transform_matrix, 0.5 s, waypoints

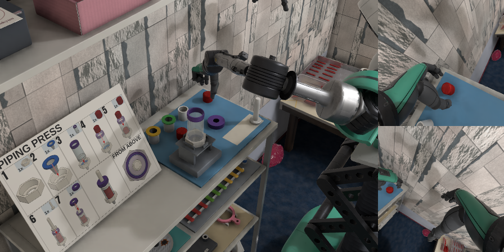R 514 -97 323, 0 0 -100, 100 0 0, 96, tips 15 -12 123, 21 106 124, 4 106 125, -13 107 122, -28 104 102. L 606 134 63, 0 0 -100, -82 58 -1, 68, tips 15 -5 125, 24 -88 125, 6 -88 125, -10 -41 66, -21 -39 60. Camera -134 1256 1051, 45 -61 -66, -81 -59 -1
right matrix: 0.000 1.000 -0.001 0.514 1.000 0.000 0.000 -0.097 0.000 -0.001 -1.000 0.323; gripper: 0.096; thumb: 0.015 -0.012 0.123; index: 0.021 0.106 0.124; middle: 0.004 0.106 0.125; ring: -0.013 0.107 0.122; little: -0.028 0.104 0.102
left matrix: -0.579 -0.815 0.005 0.606 -0.815 0.579 -0.004 0.134 0.000 -0.006 -1.000 0.063; gripper: 0.068; thumb: 0.015 -0.005 0.125; index: 0.024 -0.088 0.125; middle: 0.006 -0.088 0.125; ring: -0.010 -0.041 0.066; little: -0.021 -0.039 0.060

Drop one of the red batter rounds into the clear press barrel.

right matrix: -0.001 1.000 -0.001 0.514 1.000 0.001 0.000 -0.097 0.000 -0.001 -1.000 0.323
left matrix: -0.580 -0.815 0.005 0.606 -0.815 0.579 -0.003 0.135 0.000 -0.006 -1.000 0.038; gripper: 0.034; thumb: 0.015 -0.024 0.125; index: 0.024 -0.070 0.125; middle: 0.006 -0.072 0.125; little: -0.022 -0.039 0.059
